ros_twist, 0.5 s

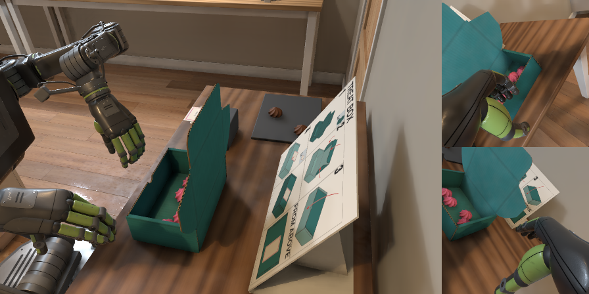R 481 -335 185, 20 7 -98, 93 30 21, 96, tips 15 -12 123, 21 106 124, 4 106 125, -13 107 122, -28 104 102. L 449 -59 128, 0 0 -100, -76 65 0, 52, tips 15 -13 125, 21 -80 125, 4 -80 125, -12 -80 121, -28 -83 109. Base. Camera 771 -661 636, -10 78 -62, 99 9 -5

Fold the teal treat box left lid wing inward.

right_twist: {linear: {x: 0.004, y: 0.002, z: -0.001}, angular: {x: -0.01, y: 0.00, z: 0.00}}
right_gripper: {position: 0.096}
right_thumb: {thumb_x: 0.000, thumb_y: 0.000, thumb_z: 0.000}
right_index: {index_x: 0.000, index_y: 0.000, index_z: 0.000}
right_middle: {middle_x: 0.000, middle_y: 0.000, middle_z: 0.000}
right_ring: {ring_x: 0.000, ring_y: 0.000, ring_z: 0.000}
right_little: {little_x: 0.000, little_y: 0.000, little_z: 0.000}
left_twist: {linear: {x: 0.003, y: 0.002, z: -0.002}, angular: {x: -0.01, y: 0.00, z: 0.00}}
left_gripper: {position: 0.052}
left_thumb: {thumb_x: 0.000, thumb_y: 0.000, thumb_z: 0.000}
left_index: {index_x: 0.000, index_y: 0.000, index_z: 0.000}
left_middle: {middle_x: 0.000, middle_y: 0.000, middle_z: 0.000}
left_ring: {ring_x: 0.000, ring_y: 0.000, ring_z: 0.000}
left_little: {little_x: 0.000, little_y: 0.000, little_z: 0.000}
cmd_vel: {linear: {x: 0.000, y: 0.000}, angular: {z: 0.003}}
